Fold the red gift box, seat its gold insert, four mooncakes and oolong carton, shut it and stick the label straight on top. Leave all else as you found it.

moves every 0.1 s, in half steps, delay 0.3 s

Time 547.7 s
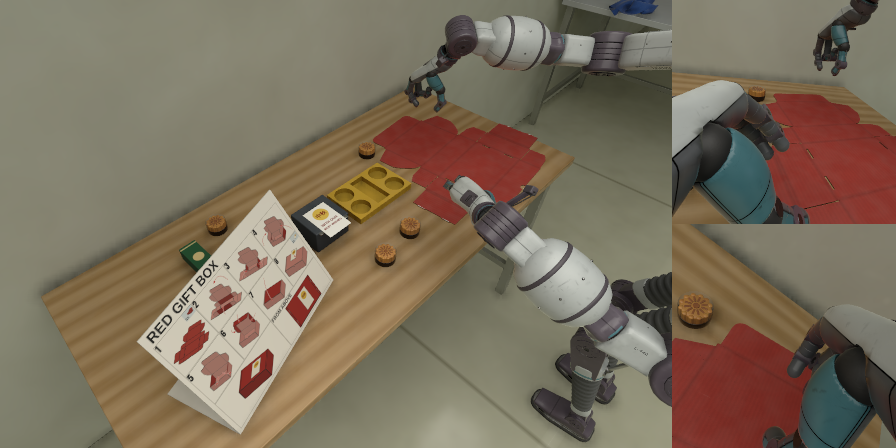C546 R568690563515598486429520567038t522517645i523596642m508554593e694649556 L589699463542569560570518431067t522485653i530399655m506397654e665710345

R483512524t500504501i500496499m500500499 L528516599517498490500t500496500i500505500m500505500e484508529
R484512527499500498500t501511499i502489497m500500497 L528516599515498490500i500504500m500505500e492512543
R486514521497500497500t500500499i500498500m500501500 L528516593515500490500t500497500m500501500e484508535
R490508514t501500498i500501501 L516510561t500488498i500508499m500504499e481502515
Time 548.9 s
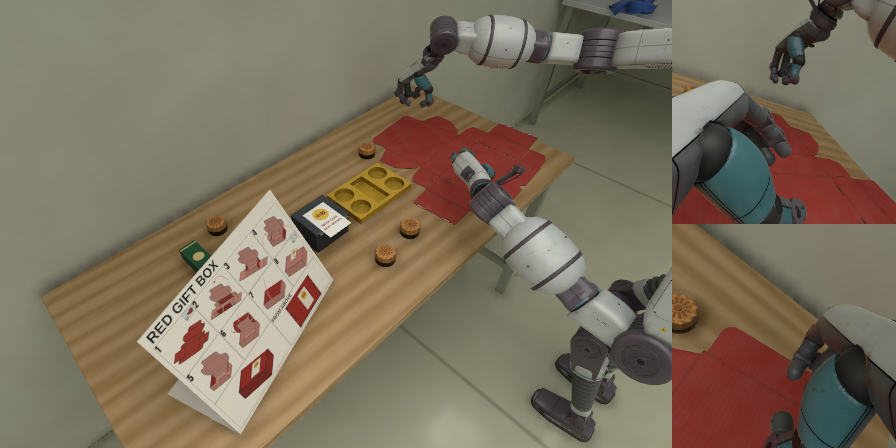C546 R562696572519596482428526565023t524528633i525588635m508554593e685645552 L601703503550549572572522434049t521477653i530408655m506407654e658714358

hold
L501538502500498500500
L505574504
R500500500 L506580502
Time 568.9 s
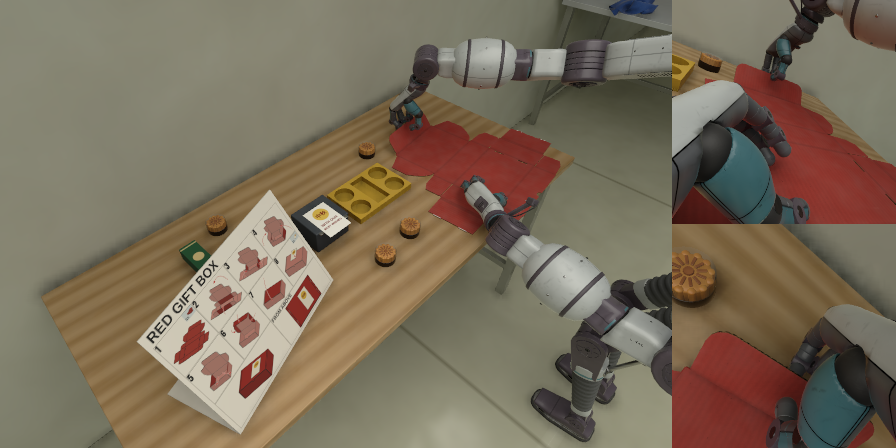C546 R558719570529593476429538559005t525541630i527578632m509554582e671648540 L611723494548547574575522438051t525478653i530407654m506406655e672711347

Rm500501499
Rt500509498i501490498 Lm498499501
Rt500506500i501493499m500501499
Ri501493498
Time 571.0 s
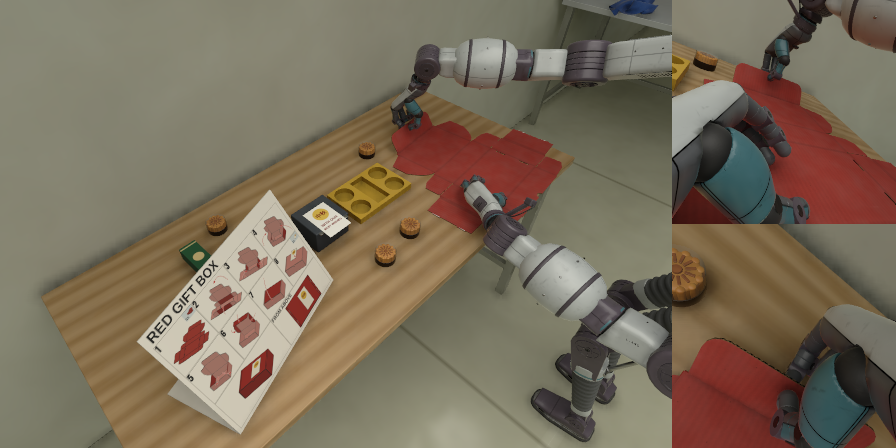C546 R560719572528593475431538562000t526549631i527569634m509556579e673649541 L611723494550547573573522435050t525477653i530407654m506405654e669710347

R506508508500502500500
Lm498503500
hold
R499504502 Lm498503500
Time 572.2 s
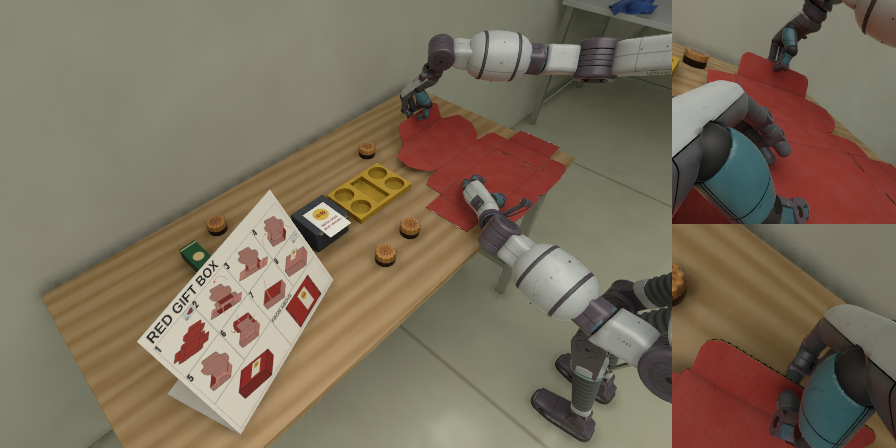C546 R566710574522595478433531568000t526549631i528569634m509556579e685650550 L611723495554547570570522432051t525477653i530407654m506406655e665710346

R525428472515500515500e555498532 Lm499505500
R531422465516500517500e560500529
R540422455517500519500e567502529
R546424448519498520500
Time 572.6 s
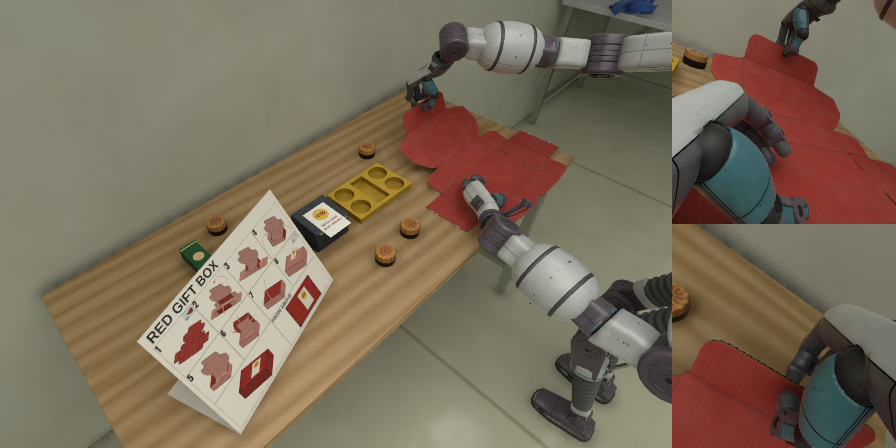C546 R569695570514598486432520571000t525550632i527569634m509556579e696650557 L611723495554547570570522432050t525477653i530407654m506406655e665710346

R554430442519498520500
R557436437519500520500t502514492i503487493 Lm499505499
R563442432520500518500e554506515
R564450429518498516500e551504512 Lt473502496m499506499
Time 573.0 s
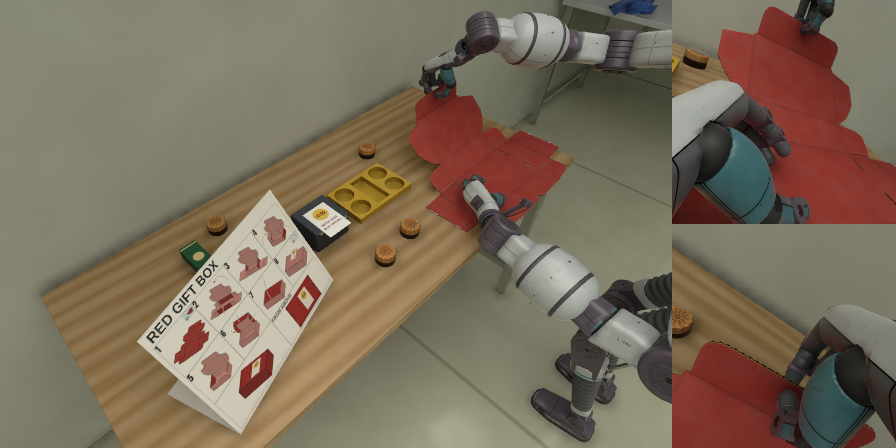C546 R577681562502600498431502572000t525550632i527569634m509556579e706650561 L611723495554547570570522432050t525477653i530407654m506406655e665710346

R567460423518498516500e547508509
R570470420518498516500e543514504
R573482419517498515500e539518501
R573490419517498515500e537522496
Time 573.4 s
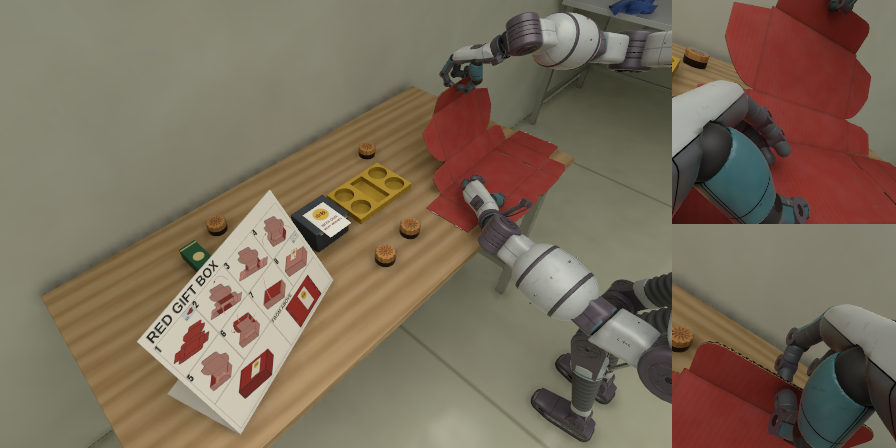C546 R591667547485598515433479571000t527550633i535568635m509556579e721652564 L611723495554547570570522432050t525477653i530407654m506406654e665710346

R573502417517498515500e534526491
R573510417517498513500e530532488
R573520417519498514500e528536483
R569532418519498514500e525542478
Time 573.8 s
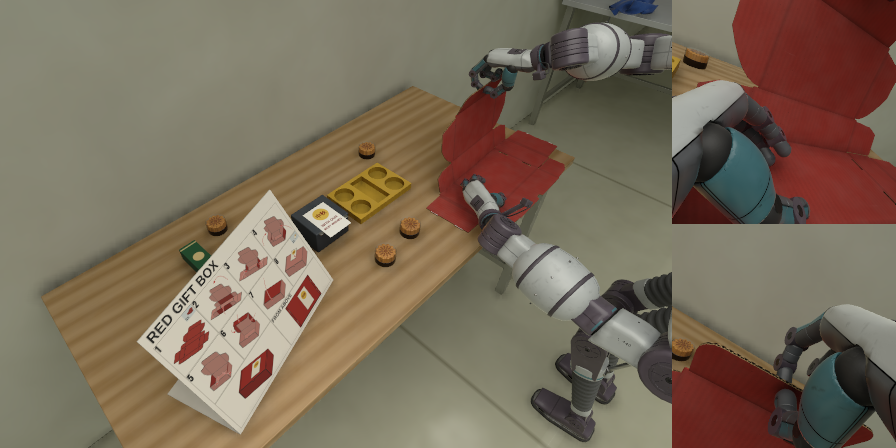C546 R605662534474593526436463568000t527550633i535568635m509556579e727655564 L611723495554547570570522432050t525477653i530407654m506406654e665710346

R553550422519498514500e521548471
R540566424517498513500e516554465 Lt473503497
R542580425517498513500t501513493e519558462
R550586427518498511500e528558460 L498532501
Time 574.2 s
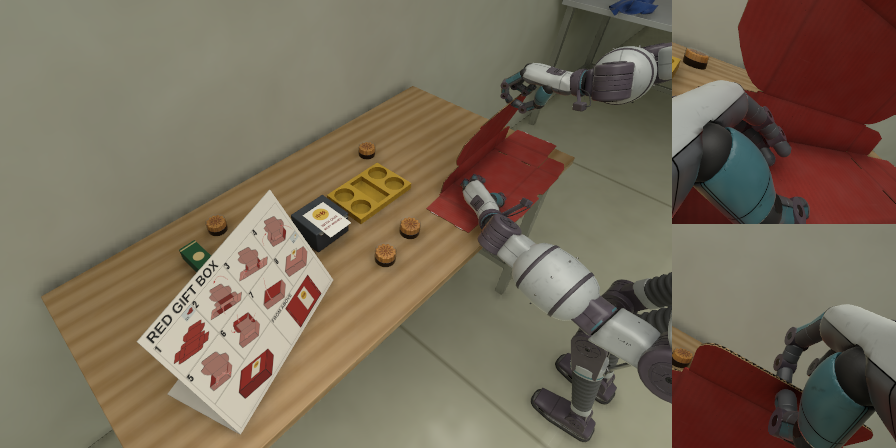C546 R620664518463585538442447562000t527550633i535568635m509556579e734663561 L611723495554547570570522432050t525477653i530407654m506407654e665710346

R558578433518498511500e536552462
R563564439518498511500
R557562445516498509500e560554450 Lt472504496
R547562451516498509500e581560435
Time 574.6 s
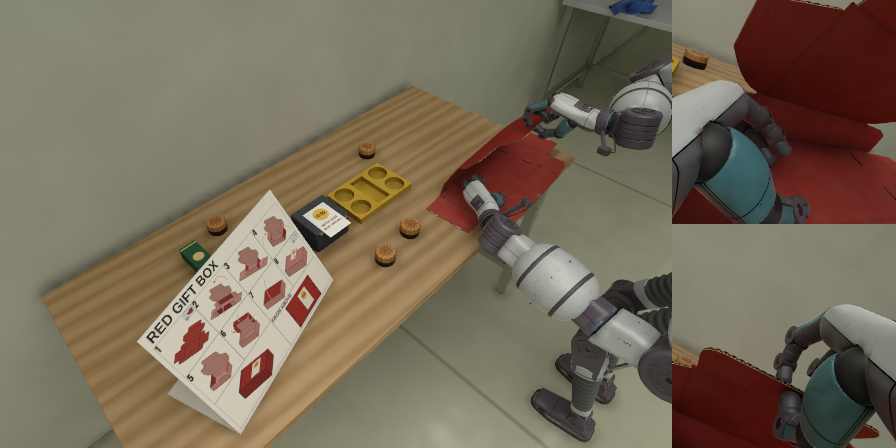C546 R632675503452574548450432554000t523550631i535570635m509556579e740674553 L611723494554547570570522432049t525476653i530407654m506406655e664710346

R539562457514498508500e589560427 Lt473504496
R534562460512498508500e584550430 Lm498505499
R528560466510498507500e563534447 Lt473504497m497505499
R525554472510498507500e552524456 Li501496501
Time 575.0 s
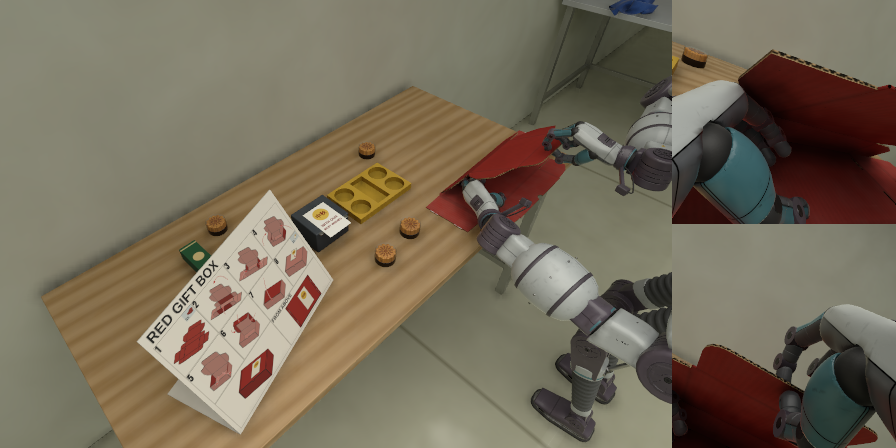C546 R645688492445561557458421545000t523550632i536570637m509556579e757687540 L611723495555547569569521431049t525477653i530408654m507407655e664710346

R522552475509498507500e549520458
R522550475507498504500e539516465 Li501494501m496505499
R516534482 Lt472504497i502494500
R510516488
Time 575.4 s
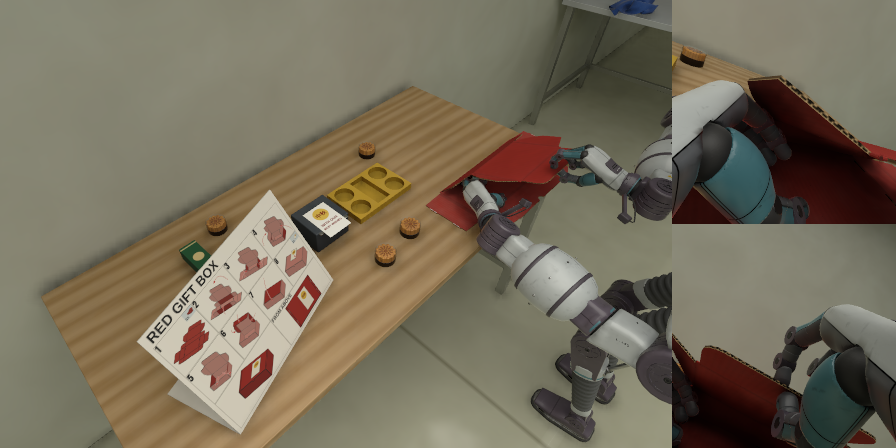C546 R649699487441553561464415539000t524549634i536571638m509556579e768693530 L611723494555546569569521431048t525477653i529410655m507407655e664710346

Li502493500
Li503493500
R504498495 Lt472505497i503492500m495504499
R489466511494496490500 Li503492500m495504498
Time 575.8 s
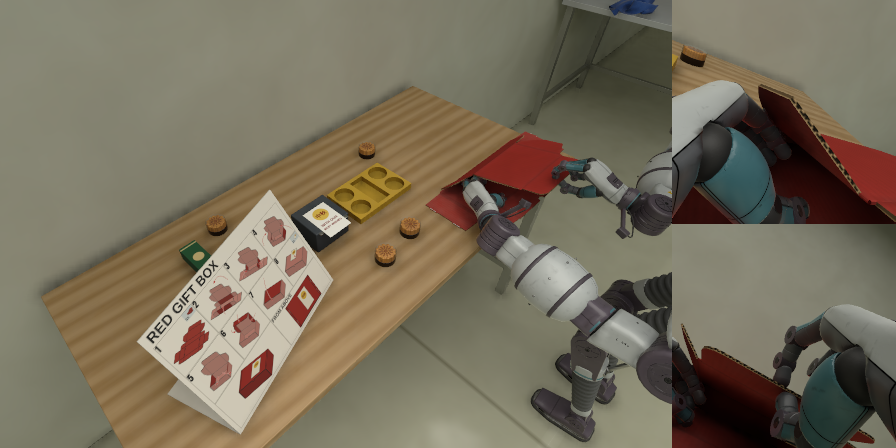C546 R651704485440549563467413537000t525549634i536571638m509556579e770694528 L611723494556545570569521431048t525477653i529410655m507407655e664710346

R472432527488498484500e484486527 Li503492500
R459412542483498481500e467482534 Li503494500
R449414550481498478500e454482537
R434428556481498478500e440482537 Li501500500
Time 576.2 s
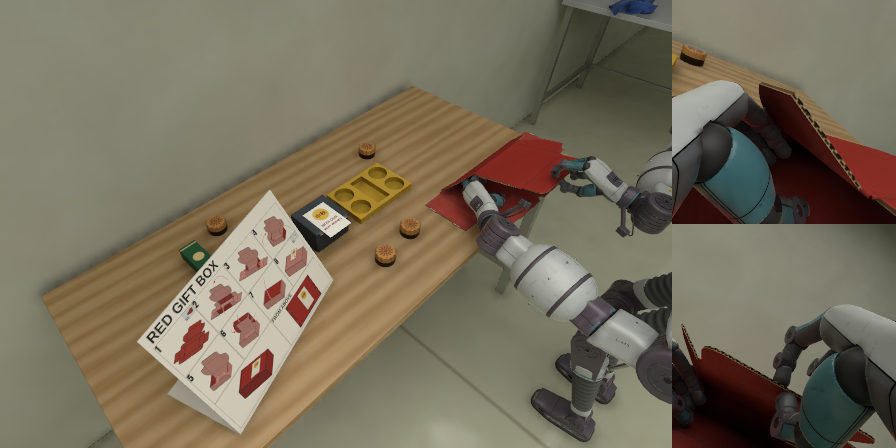C546 R649699487441553561464415539000t525549634i536571637m509556579e768693530 L611723494556545570569521431051t524477654i530405655m505407654e664710346

R418442562483498479500e425480537 Lt474505496i498504500m498503500
R408448568483498481500e416476539 Li498506500
R410446570483498479500e416470541
R422440569481498478500e423464543
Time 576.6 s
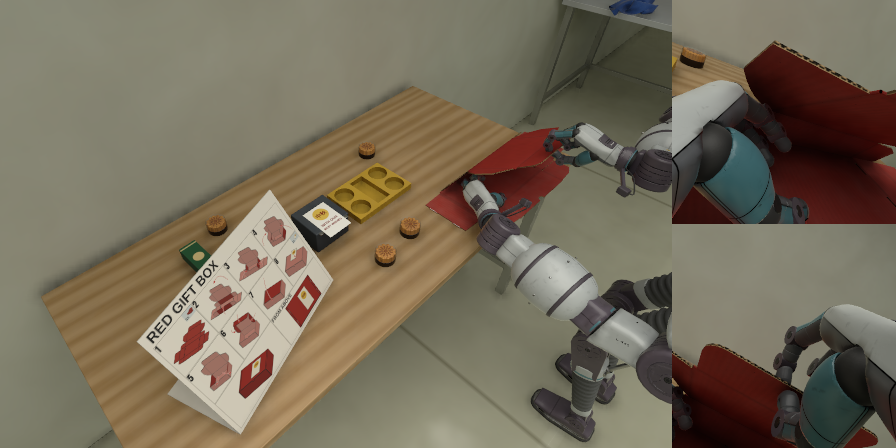C546 R642684495448566554455425548000t524550632i535569636m509556579e761690535 L611722495555546569569522431053t524477654i532401655m504408654e664710346

R434438571481498478500e434458544 Lt475505497m499502501
R434448573481498480500e439458539
R428462577483498481500e442458536 Lt475504497m500501501
R421478580483498481500e444460530
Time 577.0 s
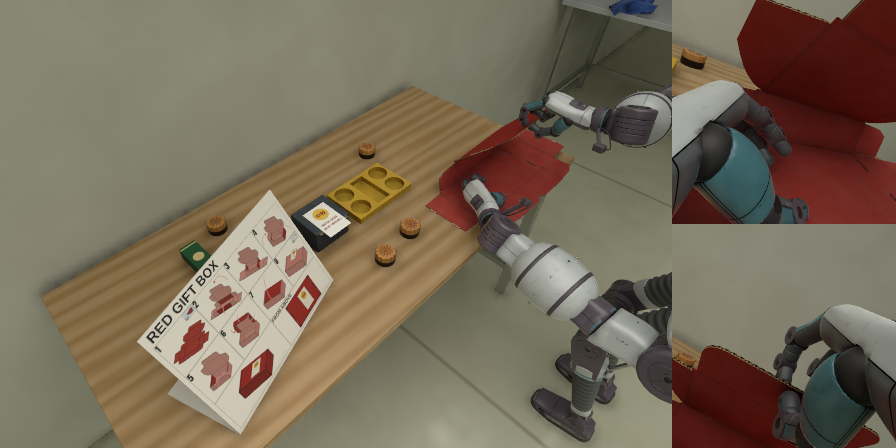C546 R627672508457578545446438557000t523550632i535569635m509556579e745685543 L611722495555547570569522431050t524478653i530406655m504408653e664710346

R415486580483498481500e445462524
R422492571484498483500e450468517
R433498560487498486500t502510495i495488493e459474513 Lm499500501
R453504543490498491500t501503498i497496498 Lt474503497m499500502
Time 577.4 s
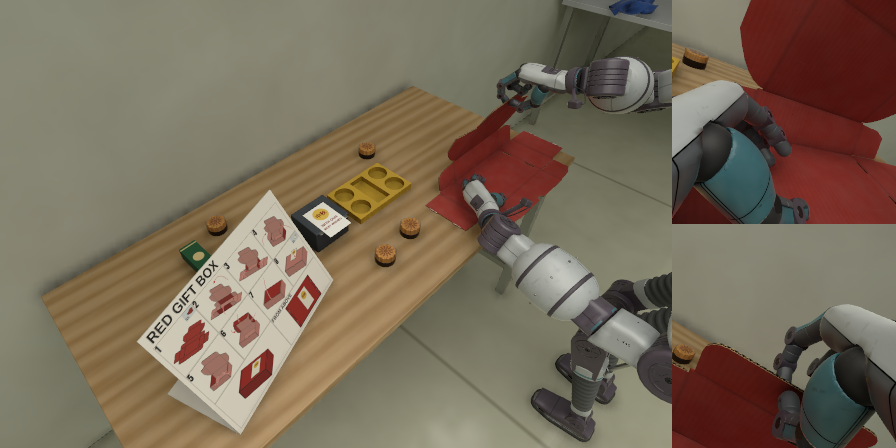C546 R615664523467588533439453564000t524550632i535569636m509556579e734676550 L611723495554547570570522432050t525478653i530407655m505408654e664710346

R470504527495498495500t501500500i501500500 Lm499499502
R484504514499498498500t501499500i503501500
R490504507t501501500i502500500
R492504506t501500500i501500500
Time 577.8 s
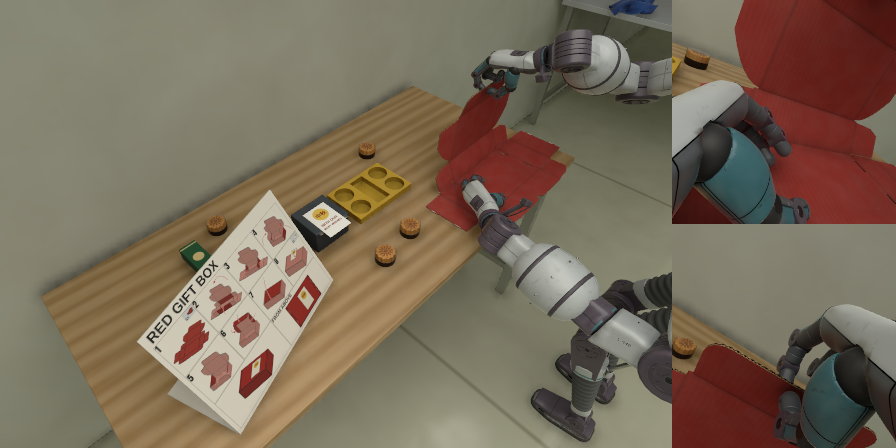C546 R603663534477594524435466568000t523550633i532568635m509556579e725671553 L610723495553547570570522432050t525478653i530407655m506408654e665710346

Rt501498500i498502500m500499504 Lm499499501
R493504504t501493500i496506500m500499506 Lt474504497
R493506504499500498500t501496500i495503500m500500507
R494506507t500496500i496503500m500500507 Lm498498502
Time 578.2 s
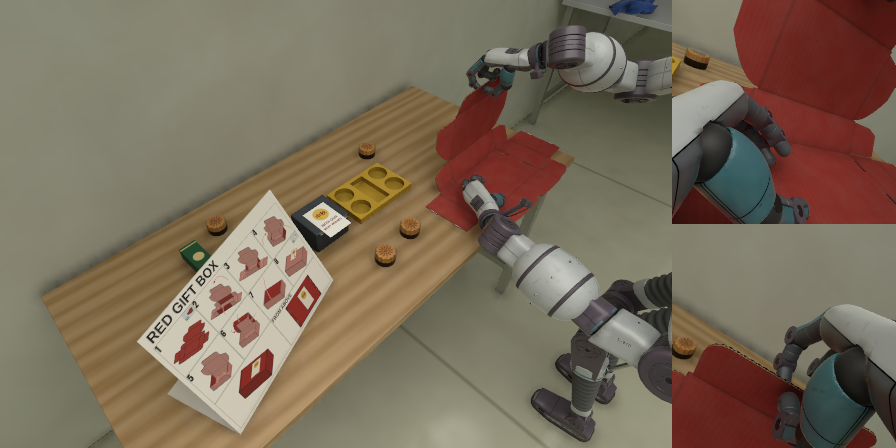C546 R602662536477595523434467568000t523548633i536570636m509555579e724671553 L610723494554547570570522432050t525477653i530407655m506408654e665710346

R494504507m500500506
R494504507t500495500i497504499m500500505
Rt500499500i497501499m500500503 Lt474505497
R494506507t500496501i497504500m500500502 Lm498498501
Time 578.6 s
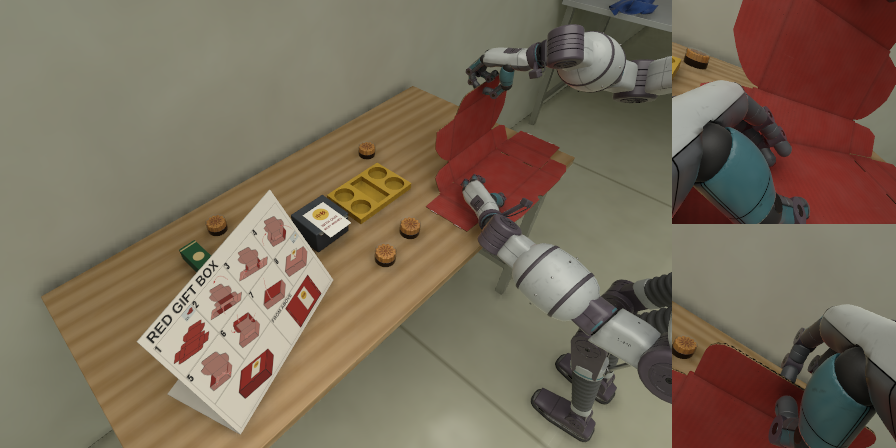C546 R601663536478595523434468568001t524543633i530574636m509554588e724670553 L610723494554547570570522432049t525477653i530407655m506407654e665710346

R492504506t500498500i499501500
R492498506498500499500t500495500i499505500m500500501
R492490508t500499500i500501500
R489480511499500498500t500496500i499504500
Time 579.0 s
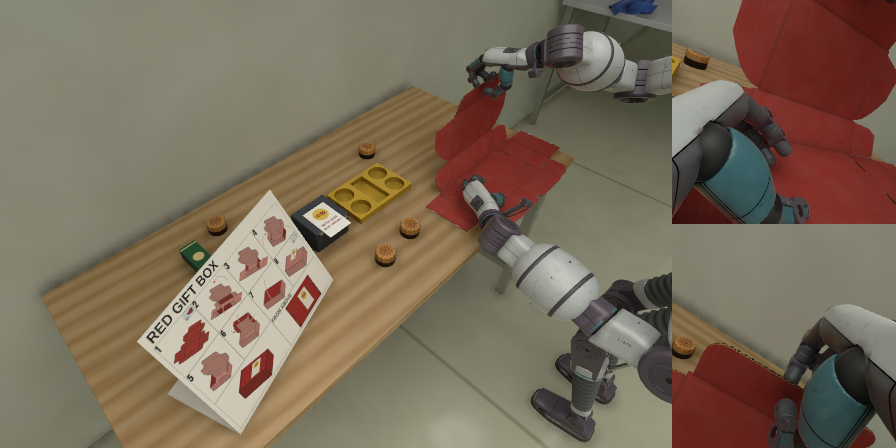C546 R601663537478595523434468568005t524540633i527577635m509554592e724670553 L611723494554547570570522432049t525477653i530407655m506407655e665710346

R487474511t500498500i499502500 Lm498497501
R486468513t500495500i499505500
R488468513498500499500t500498500i500502500e480478511
R485466515t500495500i499504500e478476511 Lt473506497
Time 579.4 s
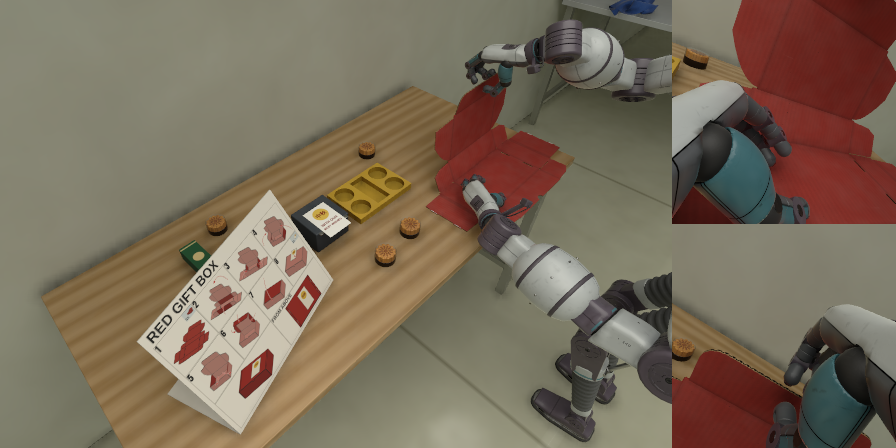C546 R600660538478595522434469568011t524537633i526580635m509554593e722669554 L611723494554547570570522432049t525477653i530407655m506407655e664710346

R486470513499500498500t500493501i499506500e479478509
R489482509t500490502i499509502
Rt498490506i498510506 Lt473507496
Ri498506505
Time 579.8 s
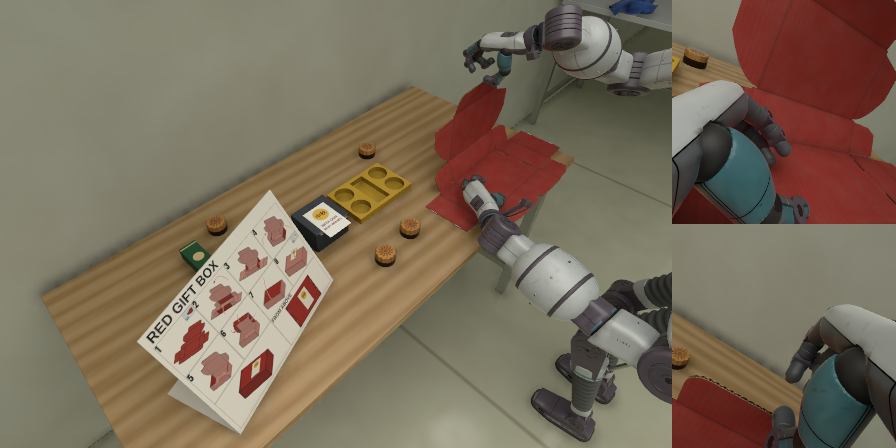C546 R598653540479595521434470568017t524532633i525585635m509554593e718665556 L611723494554547570570522432049t525476653i530407655m506407654e664710346

Rt499497504
Ri500500501
hold
hold
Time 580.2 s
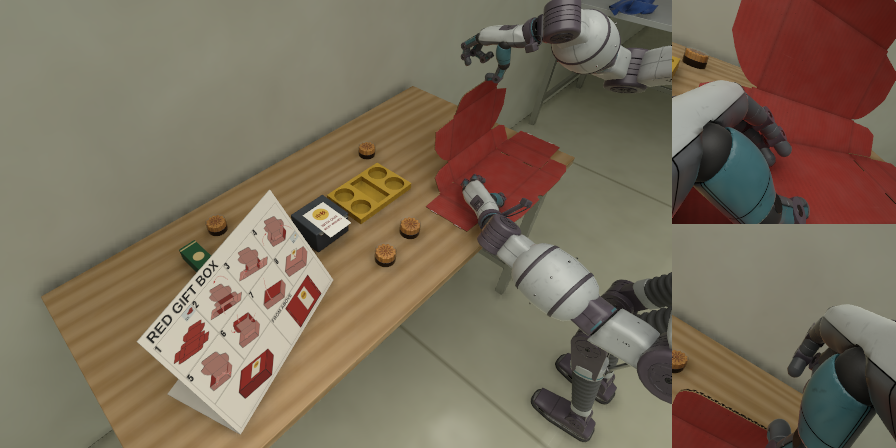C546 R597650540480596521433471568035t522520639i523596641m509554593e716663556 L611723495554547570570522432050t525477653i530407655m506407654e664710346

R495502505 Lt473507497
hold
hold
hold
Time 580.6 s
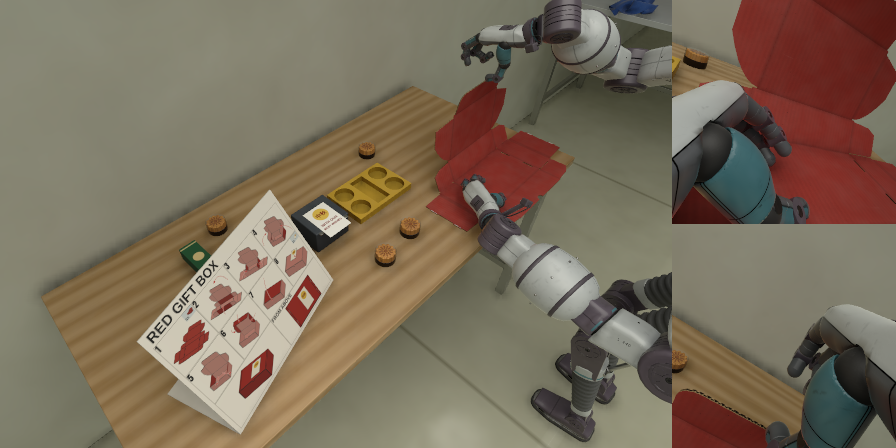C546 R597650540480596521433471568035t523520640i523596642m509554593e716663556 L611723495554547570570522432050t525477653i530407655m506407654e665710346

hold
Rt501497503i500504504m500500505
R495504503t501487510i501515511m499504525 Lm498497501
Rt501477513i504526512m497530551
Rt498472508i505525507m497558552 Lm498496502
Rt499480502i506512502m499568532
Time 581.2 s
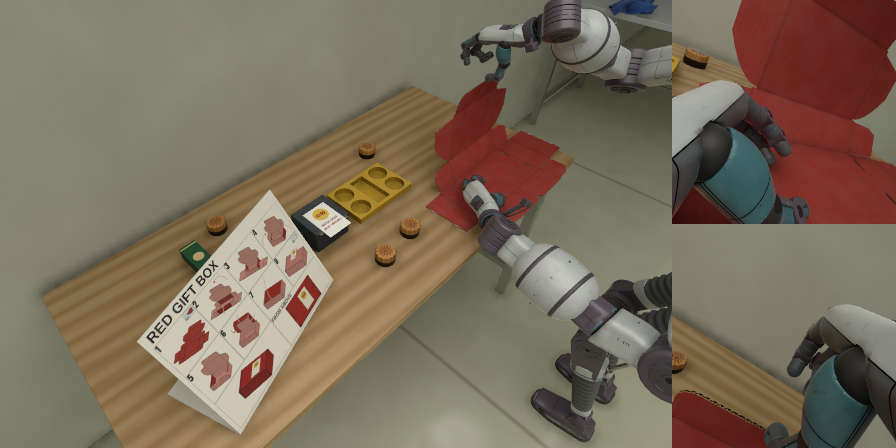C546 R597649541480596521433471568039t523518642i523600645m509554597e716663556 L611723495554547570570522432050t525477653i530407655m506407654e664710346

Rt499490499i504505499
Rt499497499m500522500
Ri500503499
L498528501
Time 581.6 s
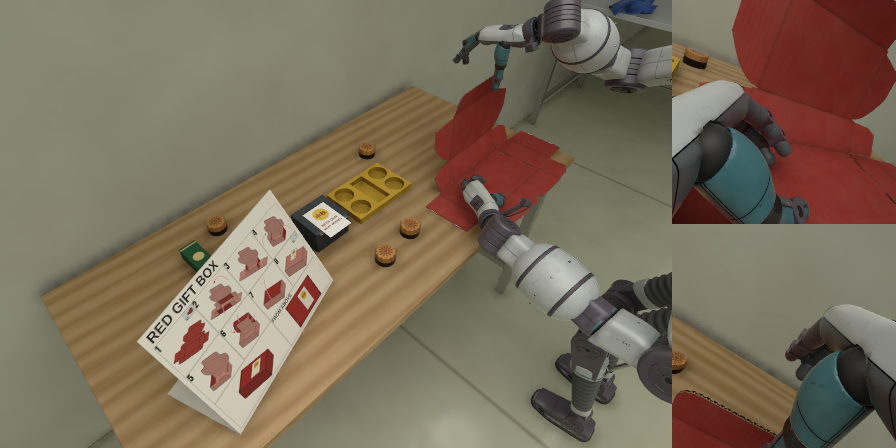C546 R597649541480596521433471568115t522488652i529627654m506618655e716663556 L611723495554547570570522432050t525477653i530407655m506407654e664710346

L499506502
L499482502
L498462501m499499500
L494454498t482506498m501502499
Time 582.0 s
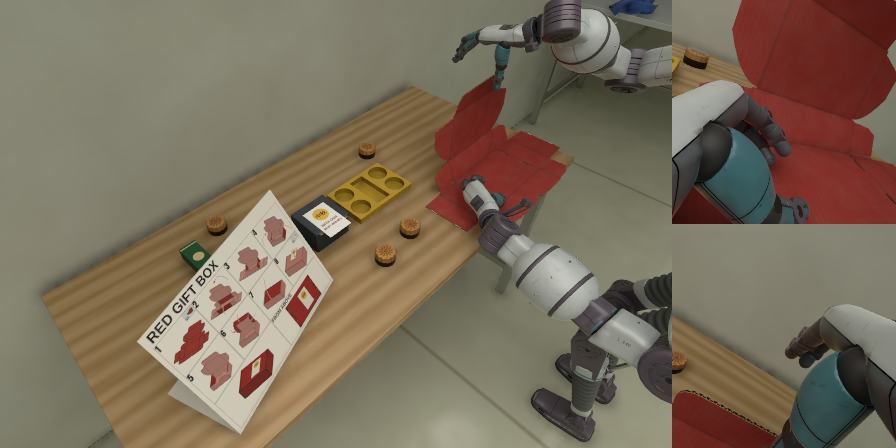C546 R597650541480596521433471568119t521486652i530630653m506630654e716663556 L611723495554547570570522432050t524477653i530407655m506407655e665710346

L499466498t490502499m502503499
L501484498t514497503
Lt521494503
Lt519495502
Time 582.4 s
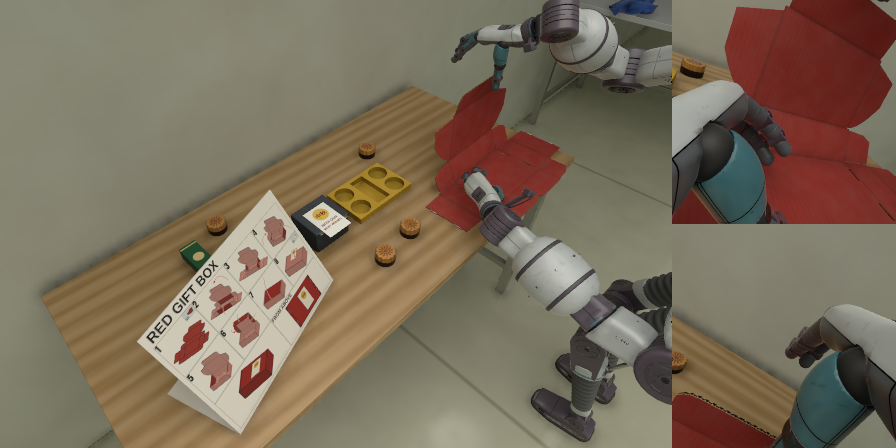C546 R596650541480596521433471568119t521486652i530630653m506630654e715663557 L610715495553549569569522431058t499484651i530407655m505405655e663710346

hold
Lt504498500
hold
B499500500
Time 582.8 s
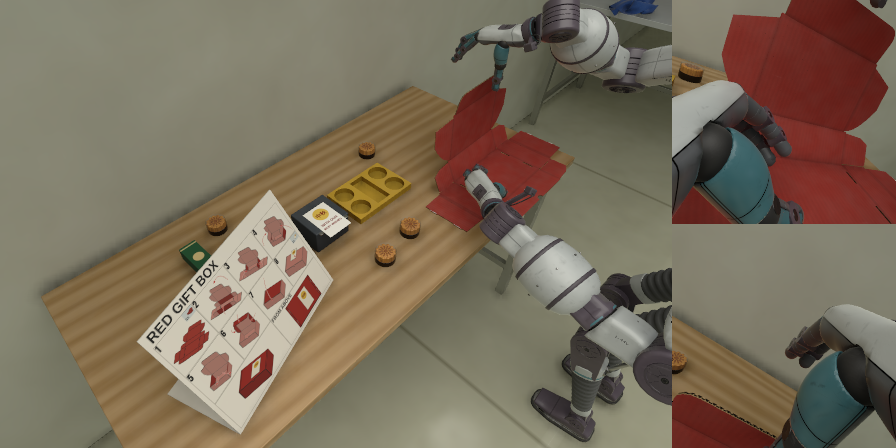C546 R597650541480596521433471568119t521486652i530630653m506630654e715663557 L610714495553549569569522431052t520478654i530407655m506406655e662710345

B491497501
B477493503
B463488504
B458487505
B464489504
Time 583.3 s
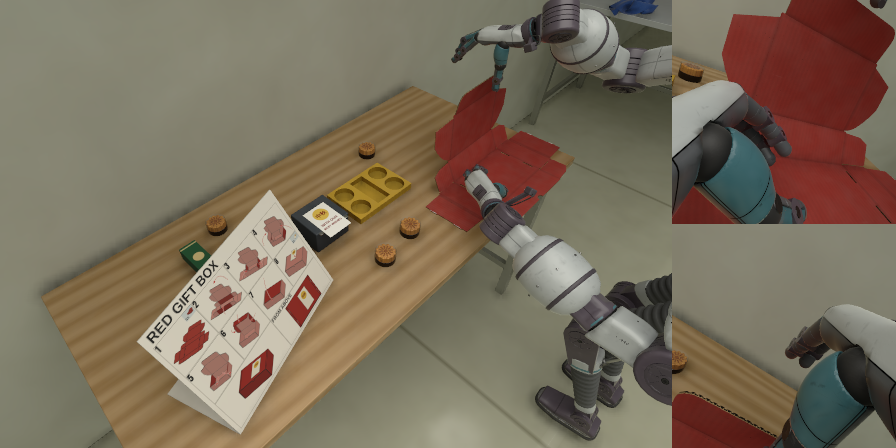C546 R597651540480596521433471568119t521486652i530630653m506630654e718663555 L611715494554549569569522431050t521477654i530407655m506406655e666710343

R500502500 B480494502
hold
hold
hold
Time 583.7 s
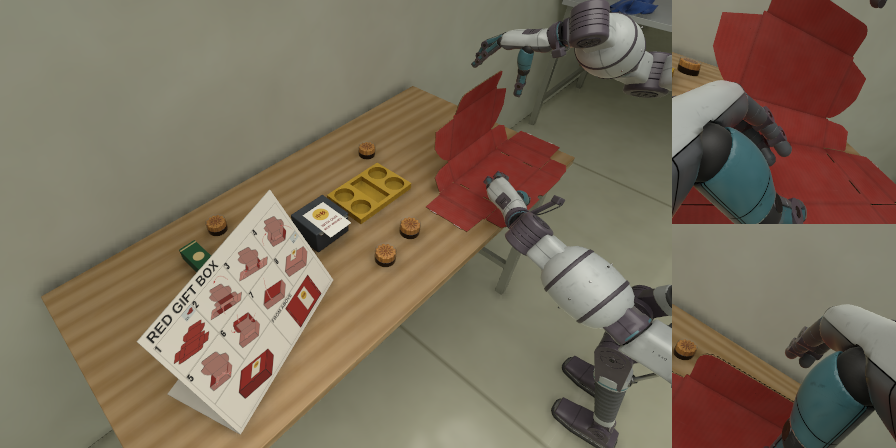C546 R611649530479595521433470567119t521486652i530630653m506630654e728663548 L625713484552549570569523432050t521477654i530407655m506406655e678710336

hold
hold
hold
hold
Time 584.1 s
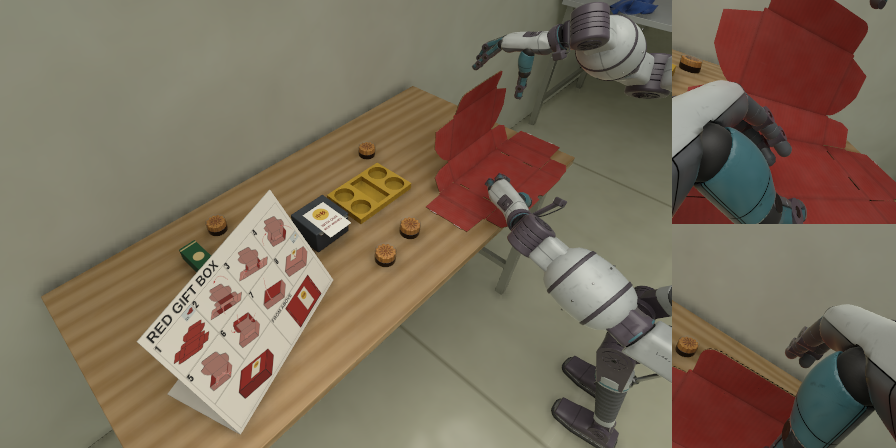C546 R610651531480596521432471568119t521486652i530630653m506630654e729663548 L624715485553549570570522432050t521477654i530407655m506406655e679710336

hold
hold
hold
hold
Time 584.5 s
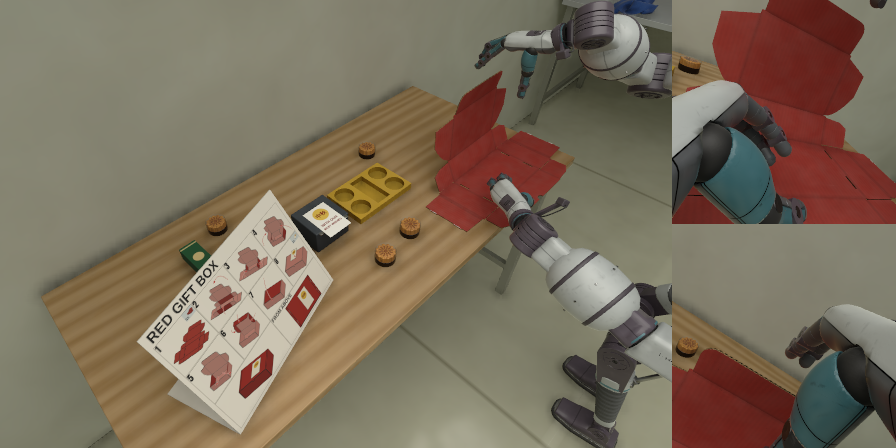C546 R611650530480596521432471568119t521486652i530630653m506630654e730663548 L625714484552549570570522432050t521477654i530407655m506406655e679710336

R500500500 L500500500
hold
hold
hold
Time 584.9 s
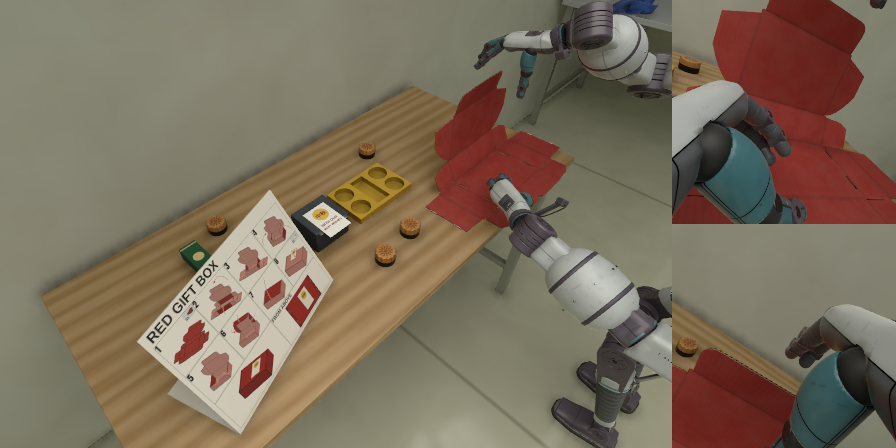C546 R611650530479596521432471568119t521486652i530630653m506630654e730663547 L625714484552549570570523432050t521477654i530407655m506406655e679710336

hold
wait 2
R511496499497500497500t500502501i500498501m500497500 L492498506499510512500t500502500i499498500m500499500
R524490496492500492500t500504501i500495501m500498500 L486496513496518522500i499499500
R530486496490500491500t500504501m500496500 L481494515496522528500t500505500i500496500m500496500
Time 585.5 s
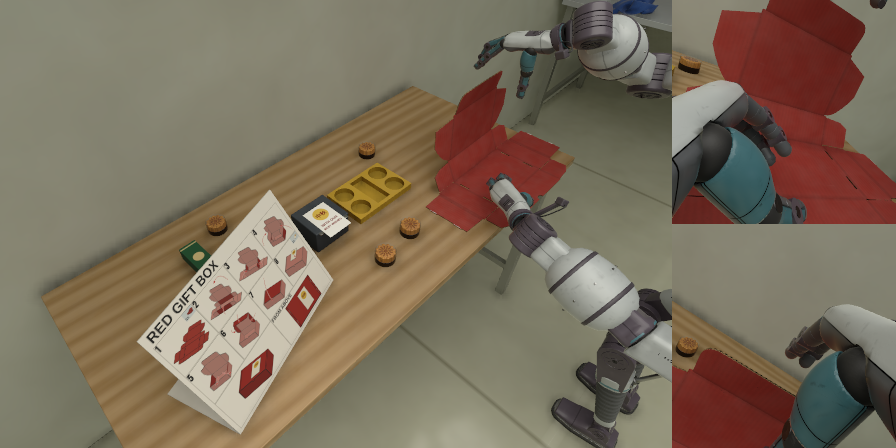C546 R611650530480596521432471568119t521486652i530630653m506630654e730663548 L625714484552549570570522432050t521477654i530407655m506406655e679710336

R530488496491502489500t500508502i500497501m500499500 L484498514494524527500t500501500i500499500m500499500
R530488496491502489500t500502501i500505499m500499500 L484496514494524527500t500503500i500496500m500497500
R530486496490500491500t500504500i500502498m500496500 L483494516496524528500t500501500i500499500m500499500
R530486496488500490500i500500499m500495500 L483494516496524528500t500504500i500496500m500496500
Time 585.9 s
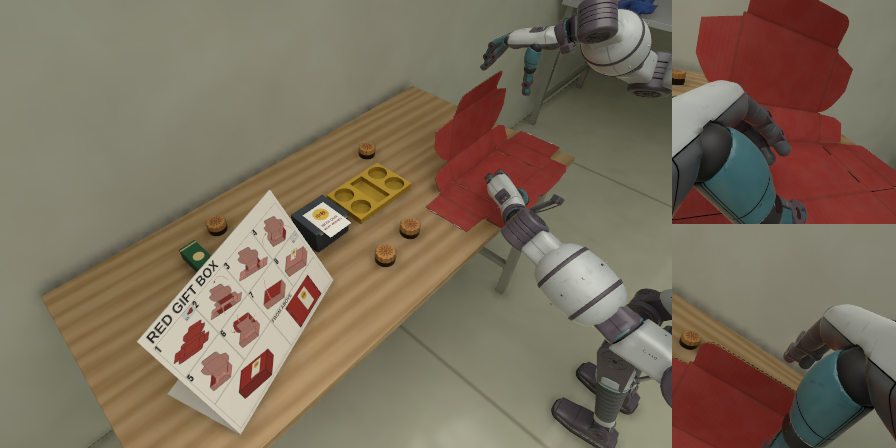C546 R615648530483597517431476569116t521489653i529622656m506628654e730662548 L623714486552557564559529425054t521479654i530405655m506405655e669709336

R530486496489502489500i500498499m500495500e503472518 L483494516496522528500t500501500i500499500m500499499
R528486496491502489500i501498498m500495500e510454532 L483494516496522528500t500504500i500497500m500497499
R530488498491500489500t500502500i501499498m500495500e517448536 L485496515494524527500t500501500i500499500m500499500
R533498495492500492500t500498499i500504498m500495500e524458532 L485496515494524527500t500504500i500496500m500496500
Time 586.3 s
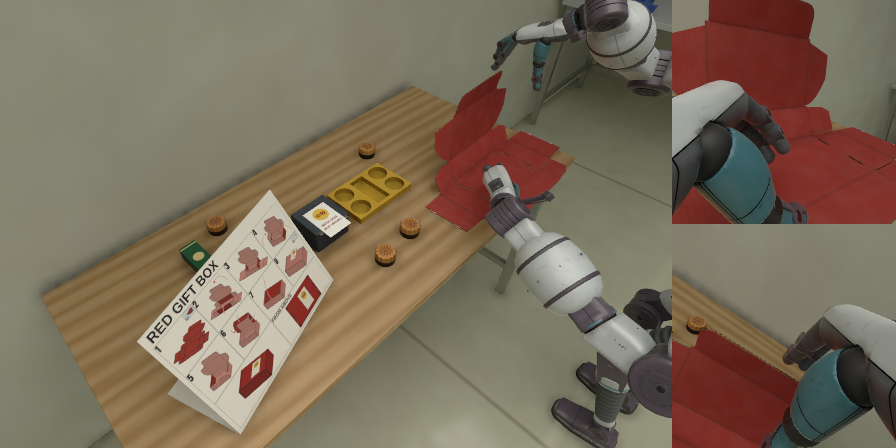C546 R622646528490599510430486570108t521494653i529620656m506624654e730661549 L620713489550569553539537415060t521482654i530402655m506402655e653707339

R532506488493500496500t500503500i500504500m500496500e532462528 L485494517496522528500t500501500i500499500m500499500
R536526477498500499500t500500499i500500499m500499500e546466528 L485496515496522528500t500504500i500496500m500496500
R541548466503500503500t500504499i500494499m500497500e558472525 L487496515494524527500t500502500i500499500m500499500
R543568458508500508500t500503499i500492499m500495500e561500511 L485494515494524527500t500505500i500496500m500495500
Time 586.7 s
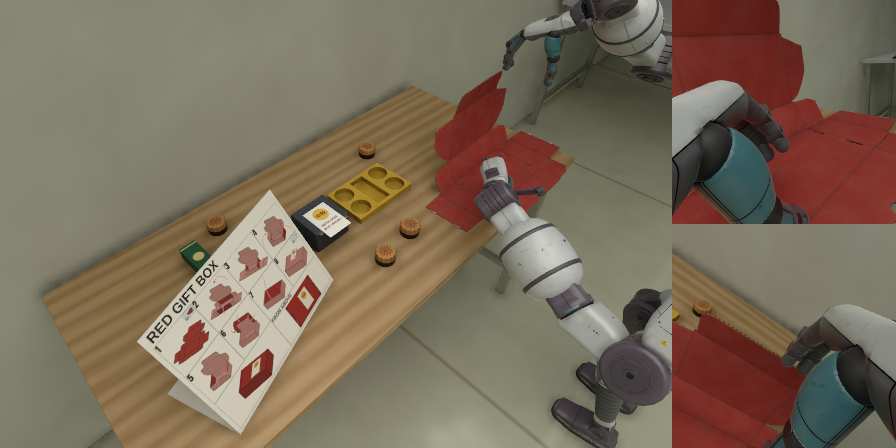C546 R629644527497600504430495572102t521496653i530620655m506617654e735651557 L616713492541581542514540409067t521486654i530398655m506398655e637703345

R542580454511500511500t500506500i500497500m500495500e558532493 L485496515494522527500t500502500i500499500m500498500
R543586450513500514500t500507500i500496500m500495500e555552482 L485496515496522528500t500504500i500495500m500496500
R541584449514500516500t500506501i500496500m500499500e554552480 L485494515496524528500t501502500i500497500m500498500
R539588451516500517500t500513501i500490501m500496500e555554476 L488498513495524526500t501505500i500495500m500495500
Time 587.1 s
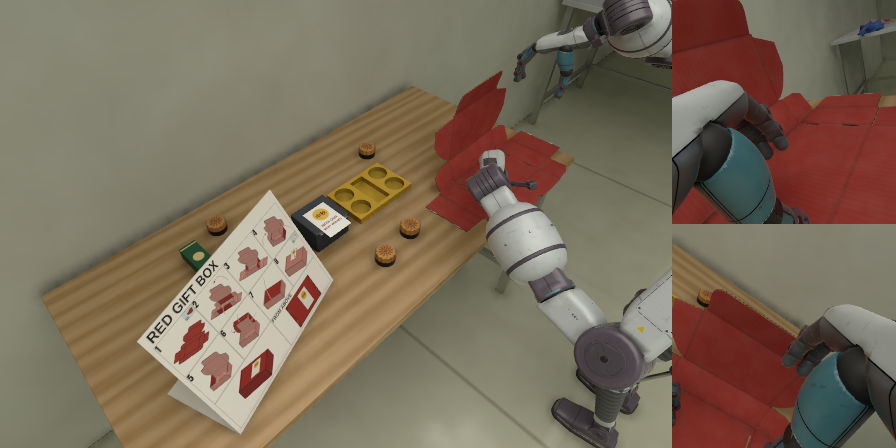C546 R636652521494600507431491571094t521500653i530614654m506614654e744648560 L613713494532588534493538408072t521488654i530396655m506396654e629700349

R536586454520500518500t500503500i500498500m500497500e552552471 L487496515494522527500t500502500i500498500m500498500
R531586455523500521500t500502500i500497500m500495500e551554467 L485496515496522528500t500505500i500496500m500495500
R531590455525500524500t500502500i500497500m500498500e552556463 L488498513496522528500t500503500i500498500m500498500
R537586450526498526500t501512500i500490500m500496500e555556461 L488498513494524527500t500505500i500495500m500495500
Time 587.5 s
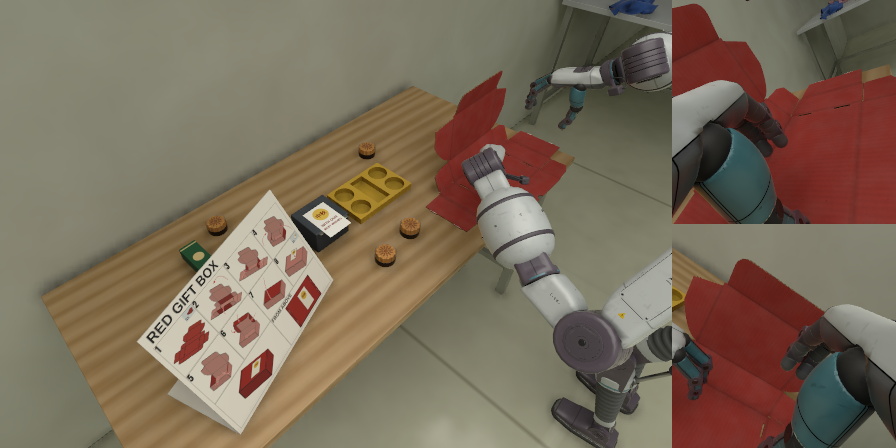C546 R643670511483597517433476570080t521509654i530608655m506609654e755658555 L609712497519594527471532410080t521492654i530391655m506392654e619696355

R543578450526498526500t500501500i500498500m500498500e555550459 L487496515494524527500t500503500i500497500m500498500
R545578452526500526500t500501500i500499500m500496500e551548458 L487496515496522528500t500505500i500495500m500495500
R540582453526500526500t500502500i500497500m500498500e544546456 L488498513496522528500t500503500i500497500m500497500
R536588454526500524500t500499500i500498500m500499500e536546454 L489500511494522527500t500505500i500495500m500494500
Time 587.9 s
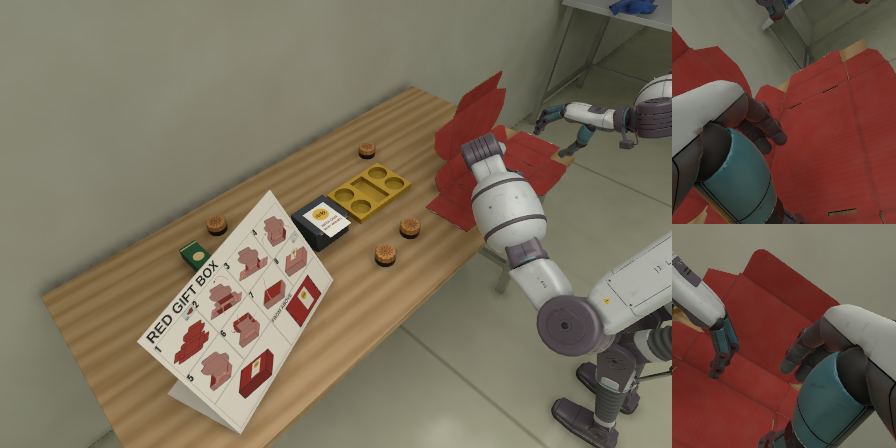C546 R649687503468589533438454564068t522515654i530602655m506605654e765669548 L606712499503597523452521415089t521497654i530387655m506387654e612691361

R533582457525500524500t500501500i500498500m500497500e527542458 L487498511495522526500t500507500i500493500m500493500
R520554472515500515500t500508499i500495500m500496500 L492498508498514516500t500509499m500490500
R507522490t500500499i500500499m500499500 L497500503t500509498i500491499m500490500
R498502501500500500500t500499500i500501500m500499500
